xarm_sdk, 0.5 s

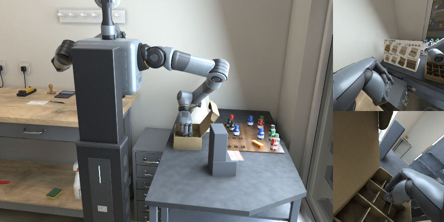R 179 -366 55, -7 -1 -100, -98 -16 7, 0, tips 17 39 124, 24 55 125, 6 55 125, -13 41 61. L 420 -18 396, -26 -19 -95, -78 62 9, 0, tips 24 -44 80, 23 -47 124, 6 -44 75, -13 -40 67. Base. Camera -1327 -502 723, 93 16 -33, 17 -99 0
right.set_servo_cartesian([179.3, -366.0, 54.6, 175.9, 0.1, -80.8])
right.set_gripper_position(0)
right.move_thumb(17.2, 39.3, 124.2)
right.move_index(24.2, 55.0, 125.0)
right.move_middle(5.6, 54.6, 124.8)
right.move_ring(-13.3, 41.0, 61.1)
left.set_servo_cartesian([419.8, -17.8, 396.0, 174.4, -17.9, -126.7])
left.set_gripper_position(0)
left.move_thumb(23.8, -44.3, 80.3)
left.move_index(23.5, -47.3, 123.8)
left.move_middle(5.6, -43.7, 75.1)
left.move_ring(-13.1, -40.1, 66.9)
base.move(0.0, 0.0, 0.0)

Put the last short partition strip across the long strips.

right.set_servo_cartesian([179.6, -365.8, 45.8, 176.0, 0.1, -80.9])
right.set_gripper_position(2)
right.move_thumb(18.0, 44.6, 122.8)
right.move_index(24.2, 51.2, 123.8)
right.move_middle(5.6, 51.7, 123.6)
right.move_ring(-13.4, 40.9, 61.2)
left.set_servo_cartesian([419.8, -17.9, 396.0, 174.4, -17.9, -126.7])
left.move_thumb(23.4, -44.1, 80.8)
left.move_index(23.4, -47.6, 124.3)
left.move_middle(5.6, -43.8, 75.4)
left.move_ring(-13.1, -40.0, 66.8)
